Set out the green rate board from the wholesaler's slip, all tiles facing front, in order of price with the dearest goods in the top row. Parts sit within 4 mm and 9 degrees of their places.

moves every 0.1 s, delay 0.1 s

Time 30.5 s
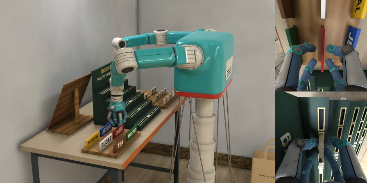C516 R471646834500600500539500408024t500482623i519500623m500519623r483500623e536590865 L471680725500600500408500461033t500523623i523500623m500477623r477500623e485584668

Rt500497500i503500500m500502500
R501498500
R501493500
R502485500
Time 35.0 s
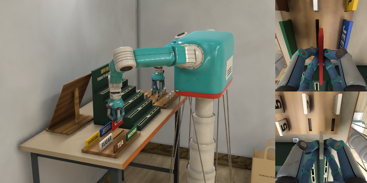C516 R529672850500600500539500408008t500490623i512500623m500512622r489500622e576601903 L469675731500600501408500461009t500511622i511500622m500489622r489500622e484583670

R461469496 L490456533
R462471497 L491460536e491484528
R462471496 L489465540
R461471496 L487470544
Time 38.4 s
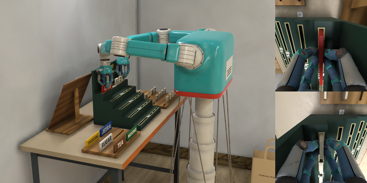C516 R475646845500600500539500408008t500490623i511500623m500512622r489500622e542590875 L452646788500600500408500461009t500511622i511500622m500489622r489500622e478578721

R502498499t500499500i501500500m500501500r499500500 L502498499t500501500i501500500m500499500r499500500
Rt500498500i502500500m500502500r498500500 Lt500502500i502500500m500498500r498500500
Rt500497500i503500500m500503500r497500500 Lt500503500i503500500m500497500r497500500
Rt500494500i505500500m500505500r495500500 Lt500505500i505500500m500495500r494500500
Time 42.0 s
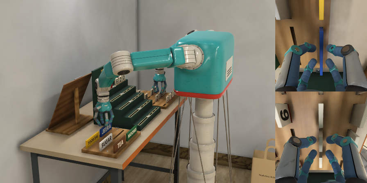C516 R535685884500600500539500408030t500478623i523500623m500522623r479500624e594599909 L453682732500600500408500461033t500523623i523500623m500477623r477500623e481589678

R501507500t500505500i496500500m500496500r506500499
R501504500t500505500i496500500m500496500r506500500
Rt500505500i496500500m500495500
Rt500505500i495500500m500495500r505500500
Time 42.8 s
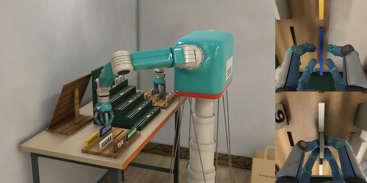C516 R535689884500600500539500408013t500488624i515500624m500515624r488500625e594602909 L453682732500600500408500461033t500523623i523500623m500477623r477500623e481589678

R497468496t500516490i477500485m500475484r524500483
R494459492m500477485
R488461484499500500500i479500487r522500485
R482468478
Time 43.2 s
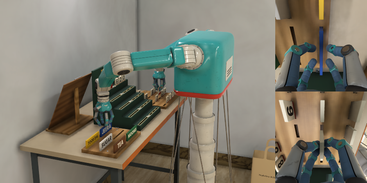C516 R533677883500600500539500408009t500491622i513500622m500513622r491500623e594596910 L453682732500600500408500461033t500523623i523500623m500477623r477500623e481589678

R476475470e471495493
R471479463
R469481460
R469482461
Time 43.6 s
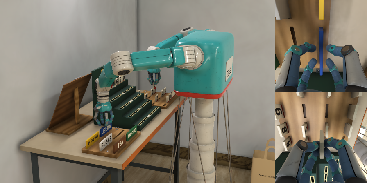C516 R523666870500600500539500408009t500491622i513500622m500513622r491500623e583594907 L453682732500600500408500461033t500523623i523500623m500477623r477500623e481589678

R469482461
R469482460
R469482460 L501499499
R469482461
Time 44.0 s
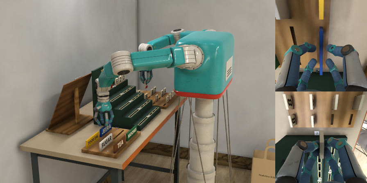C516 R509658854500600500539499408009t500491622i513500622m500513622r491500623e565594898 L453682732500600500408500461033t500523623i523500623m500477623r477500623e481589678

R469481461
R469482460
R469487459
R469492460501500501500
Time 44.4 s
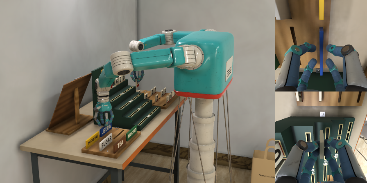C516 R495651837500600499539499408009t500491622i513500622m500513622r491500623e549593885 L453682732500600500408500461033t500523623i523500623m500477623r477500623e481589677

R470497463
R474501466
R481503475
R488503484
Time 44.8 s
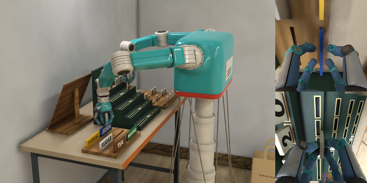C516 R482650821500600500539500408009t500491622i513500622m500513622r491500623e537593867 L453682732500600500408500461033t500523623i523500623m500477623r477500623e481589677

R495501493
hold
R501498500
hold
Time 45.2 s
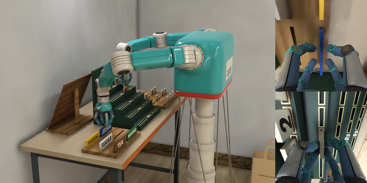C516 R479651817500600500539500408009t500491622i513500622m500513622r491500623e535593862 L453682732500600500408500461033t500523623i523500623m500477623r477500623e481589677

R501499499
R501501499
R500503499
R500504499
R500504499t500513492i479501487m500477485r522501484
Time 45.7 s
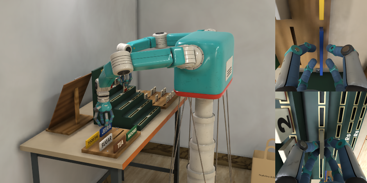C516 R479652816500600500539500408009t500491622i513500622m500513622r491500623e535594862 L453682732500600500408500461033t500523623i523500623m500477623r477500623e481589677

R501505499
R501505499
R501504500i479501488r522501485
R501504500i479501488r522501485
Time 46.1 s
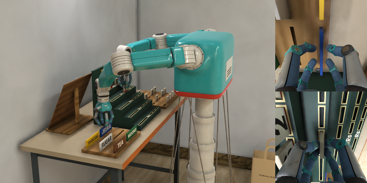C516 R479655816500600500539500408009t500491622i513500622m500513622r491500622e535595861 L453682732500600500408500461033t500523623i523500623m500477623r477500623e481589677

R501503500i479501488r522501485
R501501499i479501487r522501484
Ri479501487r522501484
R501499500i479501487r522501484
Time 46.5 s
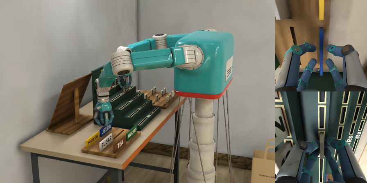C516 R479657816500600500539500408009t500491622i513500622m500513622r491500623e535596861 L453682732500600500408500461033t500523623i523500623m500477623r477500623e481589677

Ri479501487r522501484
Rt500509495i486501492m500484491r515501491
Rt500502499i496500498m500496498r504500498
Rt500499500i501500500m500501500r499500500
Rt500498500i502500500m500502500r498500500
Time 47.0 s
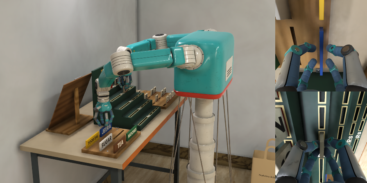C516 R479657816500600500539500408011t500490623i514500622m500514623r490500623e535596861 L453682732500600500408500461033t500523623i523500623m500477623r477500623e481589677

Rt500497500i503500500m500503500r497500500
Rt500494500i505500500m500505500r493500500
Rt500489500i510500500m500510500r488500500
Ri508500500m500508500r490500500
Ri503500500m500504500r494500500
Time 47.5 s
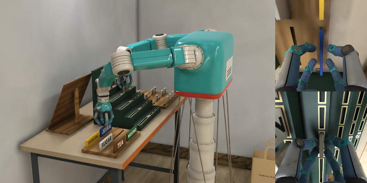C516 R479657816500600500539500408024t500482623i520500623m500519623r483500623e535596861 L453682732500600500408500461033t500523623i523500623m500477623r477500623e481589677

hold
R501496499
R501489500
R502482502
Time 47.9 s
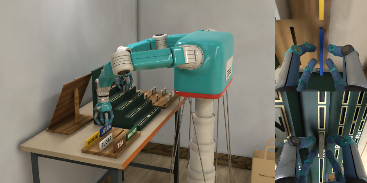C516 R479656816500600500539500408034t500477623i523500622m500524623r477500623e535596861 L453682732500600500408500461033t500523623i523500623m500477623r477500623e481589677

R504478506
R507480513
R513488525
R518496535
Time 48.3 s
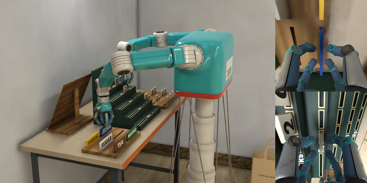C516 R480649819500600500539500408034t500477623i523500622m500524623r477500623e536592865 L453682732500600500408500461033t500523623i523500623m500477623r477500623e481589677

R521502543
R520505546
R518506547
R516506548
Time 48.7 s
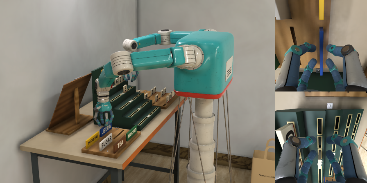C516 R488649836499600500539500408034t500477623i523500622m500524623r477500623e545592880 L453682732500600500408500461033t500523623i523500623m500477623r477500623e481589677

R512507548500500499500
R507511544
R503520535
R500530527
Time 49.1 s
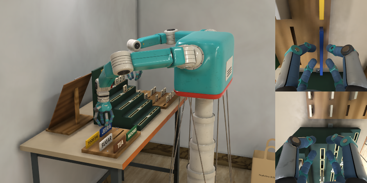C516 R493653856500600500539500408034t500477623i523500622m500524623r477500623e556593891 L453682732500600500408500461033t500523623i523500623m500477623r477500623e481589677

R497539522
R495543519
R494541515
R494535512
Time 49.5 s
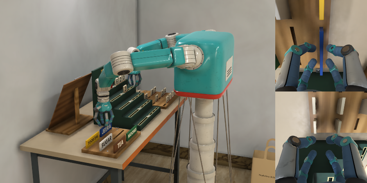C516 R492669867501600500539499408034t500477623i523500622m500524623r477500623e558601892 L453682732500600500408500461033t500523623i523500623m500477623r477500623e481589677

R495525509
R497515505
R499506502
hold
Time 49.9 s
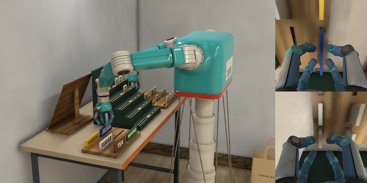C516 R489681871501600500539499408034t500477623i523500622m500524623r477500623e556608889 L453682732500600500408500461033t500523623i523500623m500477623r477500623e481589677

hold
R501505500t500501500m500499500r501500500
R501512500t500504500i497500500m500496500r505500500
R501513499
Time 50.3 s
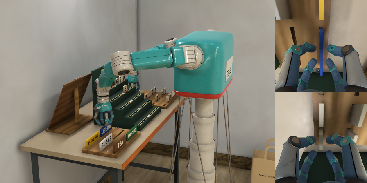C516 R489683871500600500539500408033t500477623i523500622m500523623r477500623e556608888 L453682732500600500408500461033t500523623i523500623m500477623r477500623e481589677

R501510499t500504500i496500500m500496500r505500500
R501507499t500504500i496500500m500496500r505500500
R501504500t500504500m500496500r505500500
Rt500504500i496500500m500496500r505500500
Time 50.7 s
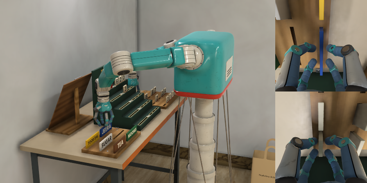C516 R489688871500600500539500408024t500482623i519500623m500519623r482500623e556611887 L453682732500600500408500461033t500523623i523500623m500477623r477500623e481589677

Rt500504500i496500500m500496500r505500500
Rt500504500m500495500r505500500
R501497500t500504500i496500500m500495500r505500500
R501490500t500504500i500500501m500500499r500500499
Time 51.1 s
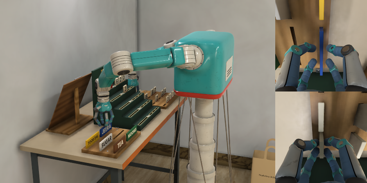C516 R489689871500600500539500408015t500487623i515500623m500515623r487500624e556612887 L453682732500600500408500461033t500523623i523500623m500477623r477500623e481589677

R502480498t500505497i492500496m500491495r510500494
R506466494t500510493i482500489m500482489r519500488
R509456490t500514490i476500484m500476485r524500484
R509450485i478500486r523500485
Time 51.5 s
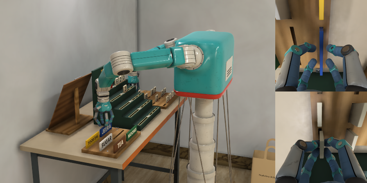C516 R490681870500600500539500408010t500489622i513500622m500513622r490500622e557607889 L453682732500600500408500461033t500523623i523500623m500477623r477500623e481589677

R507449481t500513492i479500487
R503449478e497472502
R500452476
R498462471
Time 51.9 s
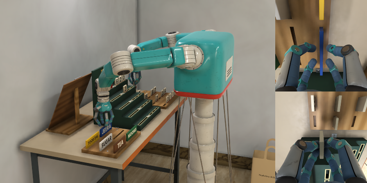C516 R493660863500600500539500408009t500490621i513500622m500512622r490500622e558596893 L453682732500600500408500461033t500523623i523500623m500477623r477500623e481589677

R495475465
R491488458
R488498452
R487503452
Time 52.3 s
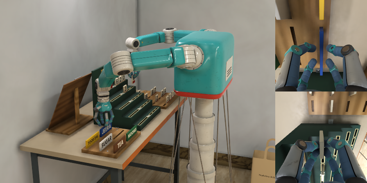C516 R490649848500600500539500408009t500490621i513500622m500512622r490500622e551591887 L453682732500600500408500461033t500523623i523500623m500477623r477500623e481589677

R487504457
R490503469
R493502480
R497500490
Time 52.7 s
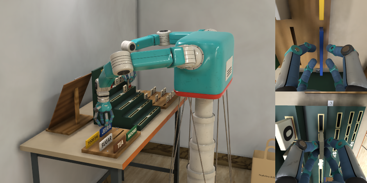C516 R485651831501600500539500408009t500490621i513500622m500512622r490500622e541593874 L453682732500600500408500461033t500523623i523500623m500477623r477500623e481589677

hold
hold
hold
R501499500
R501501499
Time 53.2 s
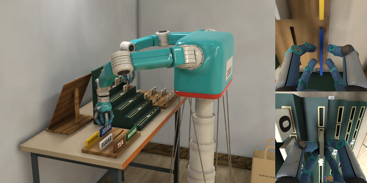C516 R484651828500600500539500408009t500490621i513500622m500512622r490500622e540593872 L453682732500600500408500461033t500523623i523500623m500477623r477500623e481589677

R500502499
R500503499
R501504499
R501505500
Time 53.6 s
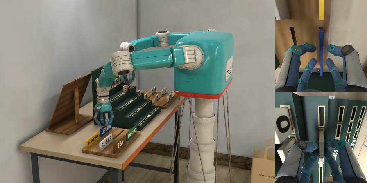C516 R483653828501600500539500408009t500490621i513500622m500512622r490500622e540594872 L453682732500600500408500461033t500523623i523500623m500477623r477500623e481589677

R501504500
R501504500
R501504500t500512493i479501487r522501486
R501504500
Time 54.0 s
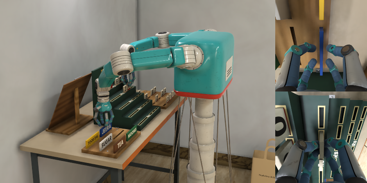C516 R483655828500600500539500408009t500490621i513500622m500512622r490500622e540595872 L453682732500600500408500461033t500523623i523500623m500477623r477500623e481589677

R501504500
Ri479501487r522501486
Ri479501487r522501486
Ri479501487r522501486
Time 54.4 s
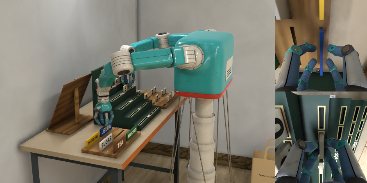C516 R483657828500600500539500408009t500490622i512500622m500512622r490500622e540596872 L453682732500600500408500461033t500523623i523500623m500477623r477500623e481589677

Ri479501487r522501486
Rt500508496i486501492m500485492r515501492
Rt500502499i496500498m500496498r504500498
Rt500499500i501500500m500501500r499500500
Rt500498500i502500500m500502500r498500500
Rt500497500i503500500m500503500r497500500
Rt500494500i505500500m500505500r493500500
Rt500490501i510500501m500509501r488500500
Ri507500501r490500500
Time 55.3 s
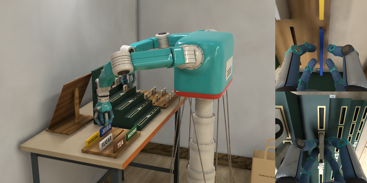C516 R483657828501600500539500408018t500485622i517500622m500516622r486500623e540596872 L453682732500600500408500461033t500523623i523500623m500477623r477500623e481589677

Ri504500501m500504501r494500501
Rm500501500
R501496499
R501489500
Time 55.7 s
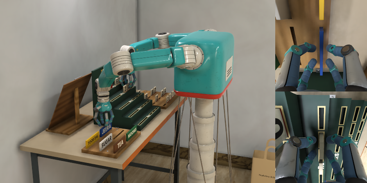C516 R483657828500600500539500408032t500477623i523500623m500523623r476500623e540596872 L453682732500600500408500461033t500523623i523500623m500477623r477500623e481589677

R502481502
R505477507
R510479514
R517488526
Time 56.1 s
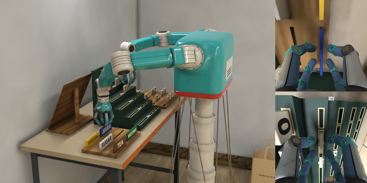C516 R484651829500600500539500408032t500477623i523500623m500523623r476500624e541593874 L453682732500600500408500461033t500523623i523500623m500477623r477500623e481589677

R523499535
R526511540
R526520540
R524527537
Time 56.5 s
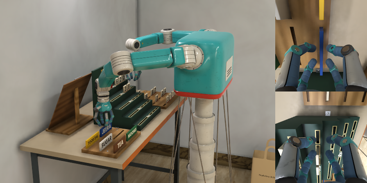C516 R493650843500600500539500408032t500477623i523500623m500523623r476500624e550592886 L453682732500600500408500461033t500523623i523500623m500477623r477500623e481589677

R521533532
R518539526
R515543521
R513542518
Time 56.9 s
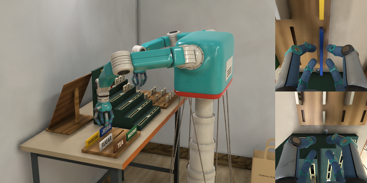C516 R502665857500600500539500408032t500477623i523500623m500523623r476500624e561598895 L453682732500600500408500461033t500523623i523500623m500477623r477500623e481589677

R510535516
R508525511500500501500
R505515506
R503506502
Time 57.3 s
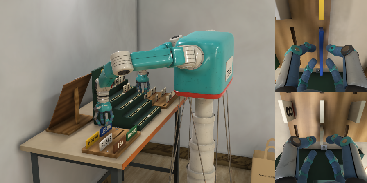C516 R506680864500600500539500408032t500477623i523500623m500523623r476500624e566605897 L453682732500600500408500461033t500523623i523500623m500477623r477500623e481589677

hold
hold
R500505500t500505500i495500500m500495500r506500499 L501505500t500494500i495500500m500505500r504500500
R500511500 L501512500
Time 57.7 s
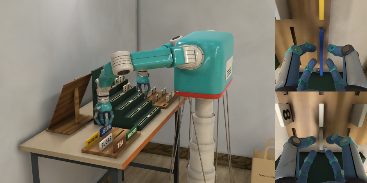C516 R507682864500600500539500408032t500477623i523500623m500523623r476500624e567606897 L453682732500600500408500461033t500523623i523500623m500477623r477500623e481589677

R501513500t500505500i495500500m500495500r506500500 L501514500t500494500i495500500r504500500
R501510500t500505500i495500500m500495500r505500500 L501511500t500494500i495500500m500505500r505500500
R501507499t500505500i495500500m500495500r505500500 L501507500t500494500i495500500m500505500
R501503499t500505500i495500500m500495500r505500500 L501503500t500494500i495500500m500505500r505500500
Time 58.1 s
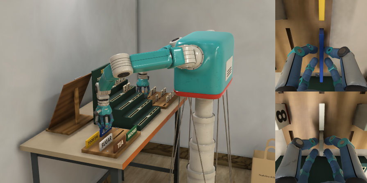C516 R507688865500600500539500408021t500483623i518500623m500517623r483500623e567609896 L453688732500600500408500461021t500516624i518500623m500482623r481500623e481593679

Rt500505500i494500500m500495500r505500500 Lt500494500i495500500m500505500r505500500
R501499500t500501500i494500500m500494500r505500500 Lt500500499i499500500m500501500r505500500
Rt500503498i494500497m500494497r505500497 L501499499r505500500
R501498500t500510494i486500491m500486491r514500491 L501498499t500500499m500500499r505500500
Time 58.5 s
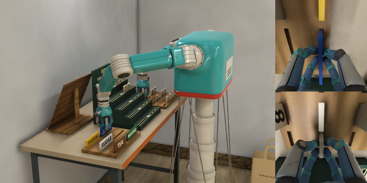C516 R507689864500600500539500408012t500487624i514500624m500513624r487500624e567610896 L453689732500600500408500461013t500512624i515500624m500486624r487500623e481593679

R500493500t500516490i478500485m500479485r522500485 L501491500t500491496i489500495m500510495r508500495
R500485499t500516490i478500485m500478485r523500485 L501481502t500485493i480500490m500519490r516500490
R499475495r521500486 L503467509500500500500t500482490i474500484m500526484r522500484
R498467492t500515491 L506457516i476500484e498475502
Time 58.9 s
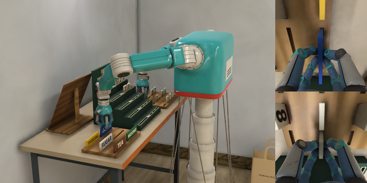C516 R506686864500600500539500408009t500489622i511500622m500511622r489500622e567609897 L453685732500600500408500461010t500510623i513500623m500487623r489500623e481591678

R496461488 L509452521m500523485
R494459484 L510452524
R493459481 L511456528i477500485
R492459481 L512461534
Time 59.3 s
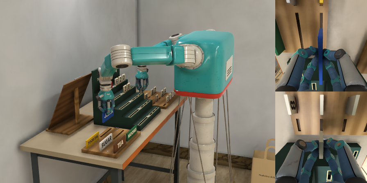C516 R505671860499600500539500408008t500489622i511500622m500511622r489500622e564601897 L457667741500600500408500461009t500510623i512500623m500488622r490500622e480581680

R490461479 L515469540
R489464477e482482488 L516476545
R486472475e480485484 L515481548e494493542
R484480475 L513485549
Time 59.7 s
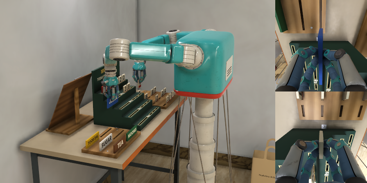C516 R500655850500600500539500408008t500489622i511500622m500511622r489500622e558594893 L463653757500600500408500461009t500510623i512500623m500488622r490500622e478576690

R481491478 L509492547
R479498482 L504499543
R483502488 L499502532
R488502494 L497503520
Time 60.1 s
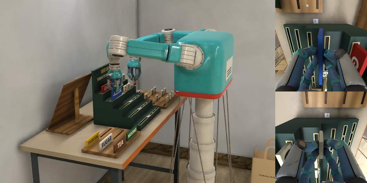C516 R492650841500600500539500408008t500489622i511500622m500511622r489500622e549592885 L467650777500600500408500461009t500510623i512500623m500488622r490500622e477576709

R494501498 L498501508
hold
R501498499
hold
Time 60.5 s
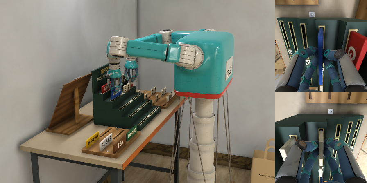C516 R488651840500600500539500408008t500489622i511500622m500511622r489500622e547592882 L466651783500600500408500461009t500510623i512500623m500488622r490500622e477577714

hold
hold
L500499500
hold
L501499499
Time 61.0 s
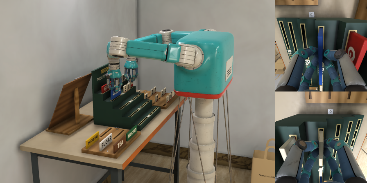C516 R488651840500600500539500408008t500489622i511500622m500511622r489500622e547592882 L465651783500600500408500461009t500510623i512500623m500488622r490500622e477577714

hold
hold
hold
R501500500i479499486m499479486r521499486 L501499500
R501502500i479499486m499479486r521499486 L500501500
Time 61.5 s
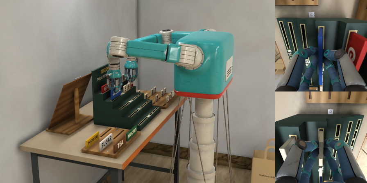C516 R488651840500600500539500408008t500489622i511500622m500511622r489500622e547592882 L465651782500600500408500461009t500510623i512500623m500488622r490500622e477577714

R501504500i479499486m499479486r521499486 L500503499
R501504499i479499486m499479486r521499486 L501504499
R501504499i479499486m499479486r521499486 L501505499m501523486
R501504500i479499486m499479486r521499486 L501505500m501523486
